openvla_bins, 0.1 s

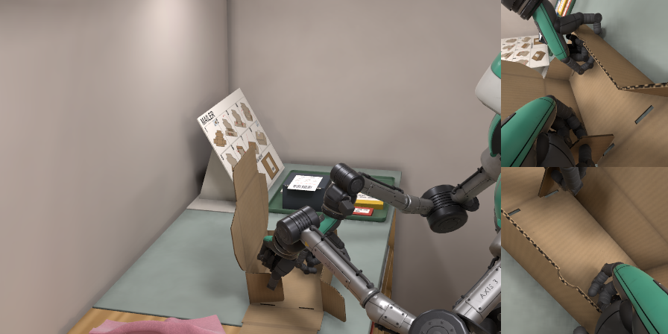R 174 238 1637, 32 91 27, -95 29 12, 26, tips 16 19 107, 17 75 105, 6 43 72, -10 41 65, -22 39 58. L 42 245 1493, -41 84 36, -20 30 -93, 0, tips 17 -36 106, 20 -50 107, 6 -46 64, -10 -41 57, -22 -41 51. Base. Camera 736, -1 -95 -31

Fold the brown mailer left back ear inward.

128 128 128 128 128 128 70 128 128 128 128 128 128 128 128 128 128 128 128 128 128 128 128 131 129 128 128 128 0 128 128 128 128 128 128 128 128 128 128 128 128 128 128 128 128 128 128
